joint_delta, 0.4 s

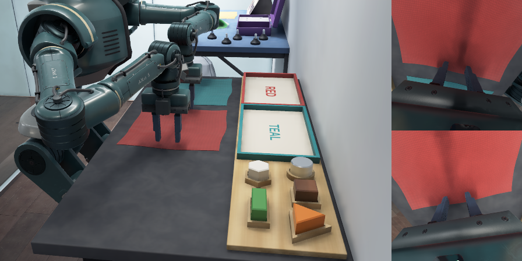R joints 57 65 -57 136 82 -101 -23, 317 -238 25, 0 1 -100, 100 -1 0, 39. L joints 86 13 -90 114 87 -91 10, 319 -20 26, 0 0 -100, -100 1 0, 40. Torso joints 324. Base. Camera 517 -1148 482, -13 89 -43, 99 14 -1

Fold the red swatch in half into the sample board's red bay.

R483497488498475515499461 L485495487495479514505460 B500500500
